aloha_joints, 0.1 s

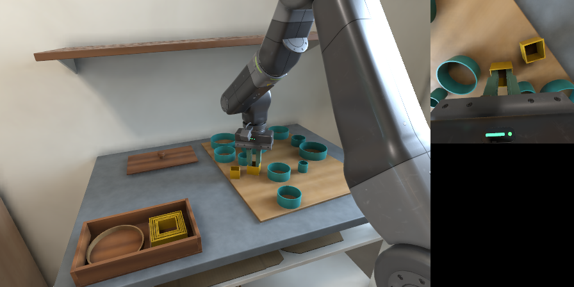R joints -9 43 84 0 54 44, 580 13 31, -1 0 -100, 58 81 0, 14. Torso joints 437. Base. Camera -43 304 437, 88 -23 -42, -28 -96 -5
[-0.152, 0.743, 1.458, -0.002, 0.945, 0.773, 0.13, 0.437, 0.000, 0.000, 0.000]

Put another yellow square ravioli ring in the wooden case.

[-0.154, 0.719, 1.446, -0.002, 0.980, 0.775, 0.15, 0.437, 0.000, 0.000, 0.000]
